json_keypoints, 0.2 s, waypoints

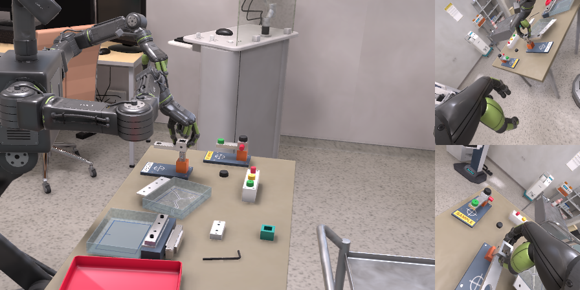R 483 -24 112, 0 3 -100, 97 -24 -1, 28, tips 15 26 124, 23 68 125, 5 68 125, -10 43 56, -22 42 51. L 390 385 200, 1 0 -100, -70 71 0, 53, tips 15 -13 124, 23 -81 125, 6 -81 125, -10 -40 66, -22 -39 59. Base. Camera 391 -1674 759, 11 92 -37, 99 -10 5
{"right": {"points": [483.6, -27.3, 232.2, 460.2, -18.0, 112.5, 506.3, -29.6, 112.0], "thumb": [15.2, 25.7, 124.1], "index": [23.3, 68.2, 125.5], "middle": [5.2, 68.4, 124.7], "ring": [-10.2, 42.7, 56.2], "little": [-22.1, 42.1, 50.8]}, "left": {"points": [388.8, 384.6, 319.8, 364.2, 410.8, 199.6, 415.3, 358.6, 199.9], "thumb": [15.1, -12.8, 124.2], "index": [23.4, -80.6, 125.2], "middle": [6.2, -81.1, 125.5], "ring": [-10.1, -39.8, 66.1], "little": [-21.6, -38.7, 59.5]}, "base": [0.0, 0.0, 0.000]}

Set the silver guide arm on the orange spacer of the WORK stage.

{"right": {"points": [485.3, -27.9, 228.5, 468.9, -20.4, 108.8, 500.9, -28.5, 108.4], "thumb": [18.8, 59.7, 111.0], "index": [21.2, 49.5, 119.4], "middle": [5.0, 54.3, 119.5], "ring": [-10.3, 43.0, 56.1], "little": [-21.6, 41.7, 51.1]}, "left": {"points": [388.6, 384.7, 319.8, 364.1, 411.0, 199.6, 415.2, 358.7, 200.0], "thumb": [15.3, -12.1, 124.2], "index": [23.3, -81.4, 125.1], "ring": [-10.1, -40.5, 65.2], "little": [-21.4, -39.2, 59.3]}, "base": [0.1, -0.1, 0.000]}
